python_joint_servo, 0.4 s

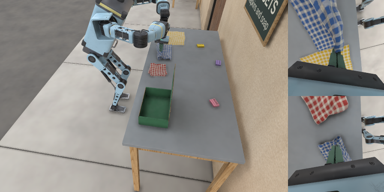R joints 124 36 -98 107 93 -84 -16, 479 -142 99, -1 1 -100, -100 5 1, 2. L joints 124 30 -98 106 94 -83 135, 471 101 100, -2 0 -100, -86 51 1, 2. Torso joints 387. Base. Camera 554 -1558 973, -11 69 -71, 99 15 0
right.servo_j([2.157, 0.626, -1.715, 1.873, 1.630, -1.459, -0.283])
right.gripper.move(0.002)
left.servo_j([2.160, 0.516, -1.714, 1.850, 1.640, -1.456, 2.362])
left.gripper.move(0.002)
torso.move(0.387)
base.move(0.000, 0.000, 0.000)

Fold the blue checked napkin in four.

right.servo_j([2.129, 0.556, -1.709, 1.682, 1.675, -1.482, -0.399])
right.gripper.move(0.003)
left.servo_j([2.129, 0.472, -1.707, 1.682, 1.680, -1.486, 2.237])
left.gripper.move(0.001)
